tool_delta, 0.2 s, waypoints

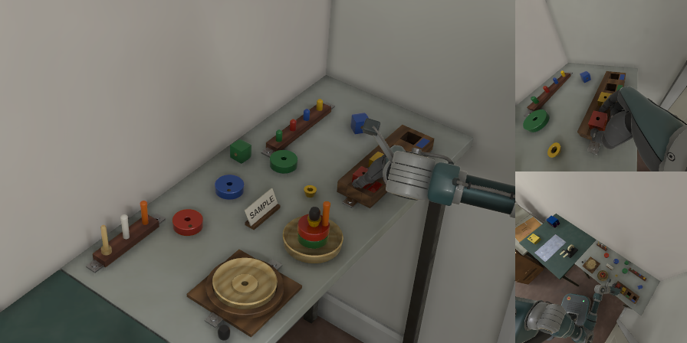R 221 1033 1260, -51 76 40, 62 0 79, 21, tips 15 22 124, 15 71 125, 6 45 63, -10 43 56, -22 42 51. Base. Camera 1077, 1 63 78, 100 -2 0

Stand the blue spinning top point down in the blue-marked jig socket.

R500500500500500500505t500496500i500505500m500498507r500497506l500498505
